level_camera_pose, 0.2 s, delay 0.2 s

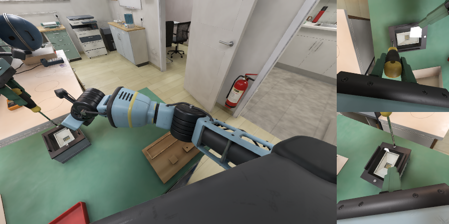R -402 373 283, -76 64 8, 11 1 99, 0. L -523 261 311, 1 100 -1, 45 -1 -89, 33. Base. Head -18 47. Camera 501, 0 73 69, 100 0 0
R400593321424564508511501599000 L369565328501600499545499411033 B500500500 E500500

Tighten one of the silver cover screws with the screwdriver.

R400593321424564508511500599000 L370565328500600499599500484000 E501500
